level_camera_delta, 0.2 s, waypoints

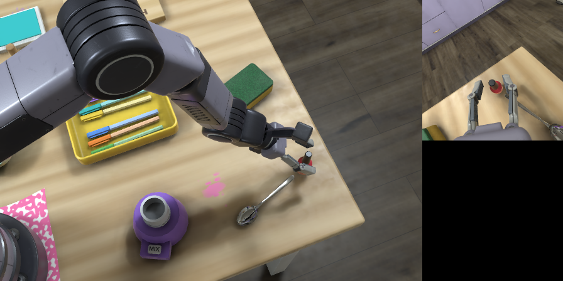R 141 750 303, 71 70 -2, -3 0 -100, 39. Camera 813, -3 91 41, 100 3 0

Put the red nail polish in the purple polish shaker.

R502502500500500500495
